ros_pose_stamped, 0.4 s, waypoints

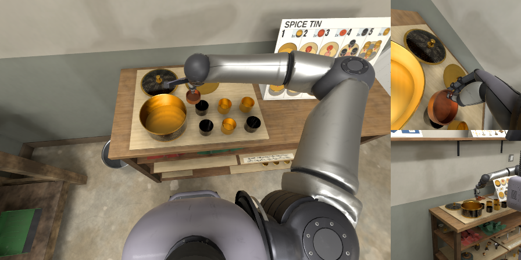R 510 -32 122, -5 0 -100, 100 -5 -5, 0, tips 13 34 104, 20 42 105, 5 43 105, -8 35 47. Base. Head -5 64. Camera 113 -7 593, 44 -4 -90, -9 -100 0
pose: {position: {x: 0.5104, y: -0.0323, z: 0.1220}, orientation: {x: -0.725, y: -0.689, z: 0.020, w: 0.019}}
gripper: {position: 0.0000}
thumb: {thumb_x: 0.0129, thumb_y: 0.0335, thumb_z: 0.1043}
index: {index_x: 0.0205, index_y: 0.0424, index_z: 0.1052}
middle: {middle_x: 0.0052, middle_y: 0.0430, middle_z: 0.1048}
ring: {ring_x: -0.0083, ring_y: 0.0350, ring_z: 0.0472}
base: {forward: 0.0000, left: 0.0000, turn_left: 0.000}
head: {pan: -0.087, tilt: 1.115}

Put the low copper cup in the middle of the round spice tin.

pose: {position: {x: 0.4733, y: 0.0636, z: 0.1339}, orientation: {x: -0.724, y: -0.689, z: 0.020, w: 0.020}}
thumb: {thumb_x: 0.0140, thumb_y: 0.0480, thumb_z: 0.0988}
index: {index_x: 0.0182, index_y: 0.0360, index_z: 0.1018}
middle: {middle_x: 0.0043, middle_y: 0.0365, middle_z: 0.1006}
ring: {ring_x: -0.0083, ring_y: 0.0357, ring_z: 0.0465}
head: {pan: -0.087, tilt: 1.114}
